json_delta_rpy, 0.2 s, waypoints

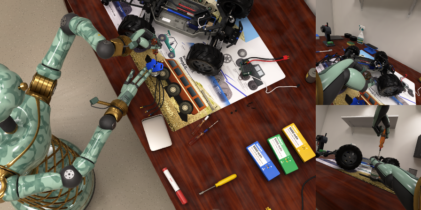R 333 321 776, -21 70 -69, 58 65 48, 25, tips 46 87 63, 22 120 81, 3 128 86. L 417 399 962, 83 10 -56, 22 -96 16, 0, tips 13 -35 103, 16 -42 104, 6 -39 52. Camera 682 -334 2443, -13 34 -93, 95 31 -2

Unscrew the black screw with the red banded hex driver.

{"right": {"position": {"x": -0.7, "y": 0.1, "z": -1.4}, "rotation": {"roll": -0.3, "pitch": 0.3, "yaw": 0.0}, "grip": 0.28, "thumb": {"thumb_x": 0.1, "thumb_y": -0.1, "thumb_z": 0.0}, "index": {"index_x": 0.1, "index_y": 0.0, "index_z": 0.1}, "middle": {"middle_x": -2.0, "middle_y": -3.9, "middle_z": 3.9}}, "left": {"position": {"x": 0.3, "y": -1.1, "z": -0.4}, "rotation": {"roll": 0.2, "pitch": -0.3, "yaw": -9.0}, "thumb": {"thumb_x": 2.0, "thumb_y": -20.0, "thumb_z": -9.0}, "index": {"index_x": 1.0, "index_y": 14.0, "index_z": -7.0}, "middle": {"middle_x": -0.1, "middle_y": 0.9, "middle_z": 1.0}}}
